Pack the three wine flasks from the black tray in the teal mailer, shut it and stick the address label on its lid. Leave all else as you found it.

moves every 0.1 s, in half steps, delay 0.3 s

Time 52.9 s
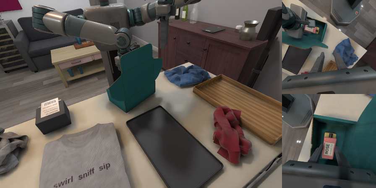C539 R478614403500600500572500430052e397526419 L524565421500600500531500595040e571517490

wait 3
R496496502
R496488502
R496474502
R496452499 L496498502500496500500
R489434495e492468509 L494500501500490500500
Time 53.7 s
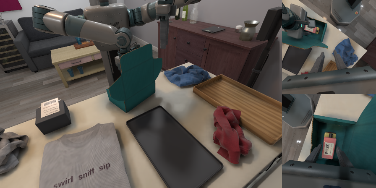C539 R478614403500600500572500430064e397526419 L524565421500600500531500595040e571517490

R477416484e480460511 L494500498500482500500
R463408472e472460509 L491502496500474500500
R446408458e458464508 L489502495500466500500
R433416449 L486504495498460499500
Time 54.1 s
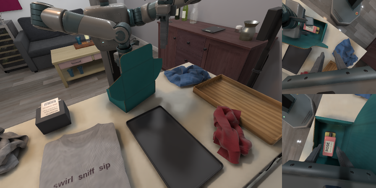C539 R478607403500600500572500430064e396522420 L524565421500600500529500596040e571517489

R423422442 L487504494498456499500
R420424437 L487506494498456499500
R420426437500500500500 L487506494500454500500
R425430440 L487506494500454500500
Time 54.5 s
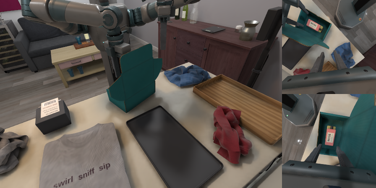C539 R470592396500600500572500430064e389515422 L523566420500600500510500599040e570516489

R444438454 L486506495500454500500
R468452468 L486506495500456500500
R504470483 L489506495500456500500
R534482490 L490506493500456500500e488492492
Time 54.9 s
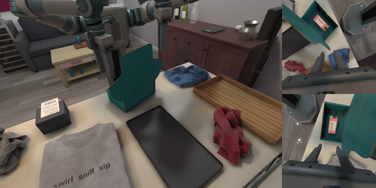C539 R456579385500600500572500430064e379511423 L521567419500600500482500598040e569516487

R559492482498500499500 L490506493497456501500
R567494466 L489504495497456501500
R560492449 L488504496500460500500
R549490439 L489502495500466500500
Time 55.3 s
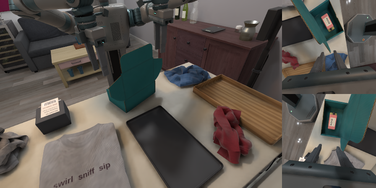C539 R455572380500600500572500430064e381510423 L519569417500600500456500590040e567515486

R532490447 L491502496500474500500
R521494463 L493500500500482500500
R508494481 L496500502
hold
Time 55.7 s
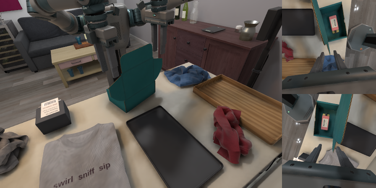C539 R466571372501600500571500430064e398514424 L517570416500600500435500576040e565513485

hold
hold
hold
hold
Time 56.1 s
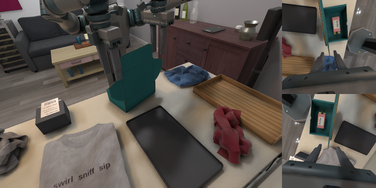C539 R469570367501600500571499430064e407516425 L516570416500600500429500570040e565513485

L496496502
R497498505 L493496503
hold
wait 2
L499498502
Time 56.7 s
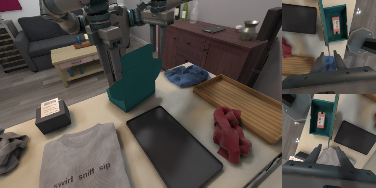C539 R469570367501600500571499430064e407516425 L516570416500600500429500570040e565513485

hold
R498506503500500500462 L499504502498500499486
R498516503 L499516502
R498536503 L499536502
R497556501 L500556500
R497562501 L497562501
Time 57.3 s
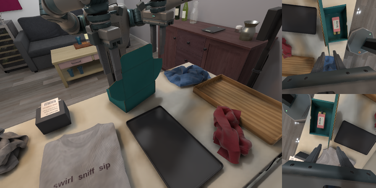C539 R469571367501600500571499430050e406516425 L516571416500600499429501570026e565513485

R497552501e496522492 L497552501
R498534503 L497532501
L498514503
hold
